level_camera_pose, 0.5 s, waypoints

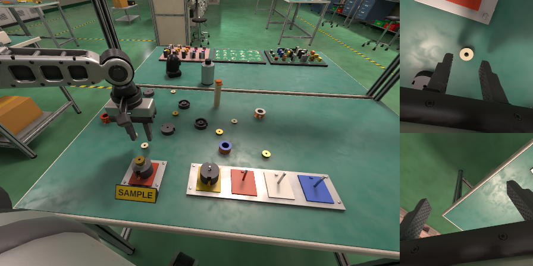R 469 118 -60, -1 100 0, -82 -1 58, 110. L -175 351 342, 0 100 0, -100 0 4, 39. Base. Head 24 45. Camera 400, 0 70 71, 100 0 0
R617530235499600500418499558110 L456588336500600500400500504039 B500500500 E500500

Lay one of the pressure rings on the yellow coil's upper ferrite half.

L456596336 E499500
